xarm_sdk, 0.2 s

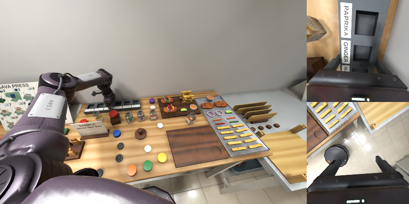R 362 -506 269, 0 0 -100, 0 -100 0, 110. L 547 529 20, 0 0 -100, 89 46 0, 98. Base. Head 20 44. Camera 132 28 620, 67 25 -70, 34 -94 0
right.set_servo_cartesian([361.8, -505.8, 268.9, -179.9, 0.1, 0.0])
right.set_gripper_position(850)
left.set_servo_cartesian([546.6, 529.3, 20.0, -179.9, 0.0, 117.3])
left.set_gripper_position(756)
base.move(0.0, 0.0, 0.0)
head.move(20.2, 44.4)

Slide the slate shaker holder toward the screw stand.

right.set_servo_cartesian([361.9, -505.6, 269.0, -179.9, 0.1, 0.0])
left.set_servo_cartesian([544.9, 528.5, 20.0, -179.9, 0.0, 117.3])
left.set_gripper_position(698)
